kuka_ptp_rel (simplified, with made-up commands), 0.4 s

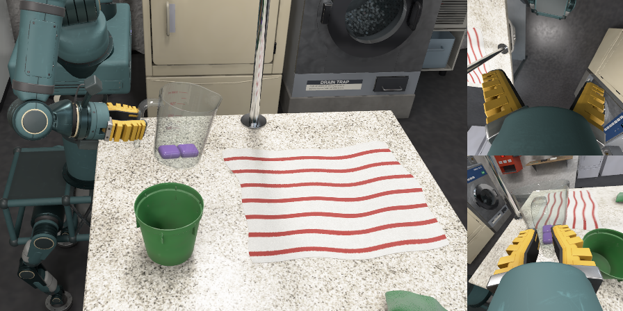R joints 77 22 -21 111 69 93 23, 205 -582 214, 92 27 -28, 28 -96 0, 18. L joints -46 14 -4 95 -14 85 45, 393 -18 460, 0 0 -100, 0 100 0, 87. Torso joints 179. Camera 239 -1486 848, 14 77 -62, 99 -13 6

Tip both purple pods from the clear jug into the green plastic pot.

R: PTP_REL {A1 -2.58, A2 -5.91, A3 -3.33, A4 -16.42, A5 -11.03, A6 -0.07, A7 18.12}
R: GRIP(7.3)
